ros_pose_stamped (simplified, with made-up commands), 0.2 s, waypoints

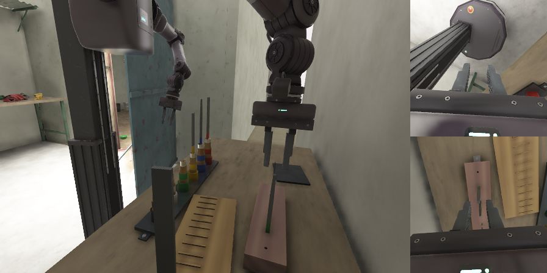R 517 -386 215, -3 -10 -99, -96 29 0, 26. L 143 218 156, -19 -23 -96, 97 10 -21, 30. Base. Camera 389 -784 379, -5 96 -28, 100 5 2
right_pose: {position: {x: 0.5169, y: -0.3862, z: 0.2146}, orientation: {x: 0.596, y: -0.801, z: 0.031, w: 0.042}}
right_gripper: {position: 0.0258}
left_pose: {position: {x: 0.1434, y: 0.2183, z: 0.1562}, orientation: {x: 0.653, y: 0.742, z: -0.150, w: 0.007}}
left_gripper: {position: 0.0297}
base: {forward: 0.0000, left: 0.0000, turn_left: 0.000}

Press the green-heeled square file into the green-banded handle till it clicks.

right_pose: {position: {x: 0.5172, y: -0.3862, z: 0.2079}, orientation: {x: 0.596, y: -0.801, z: 0.031, w: 0.042}}
left_pose: {position: {x: 0.1435, y: 0.2183, z: 0.1561}, orientation: {x: 0.653, y: 0.742, z: -0.150, w: 0.007}}
base: {forward: 0.0000, left: 0.0002, turn_left: 0.000}
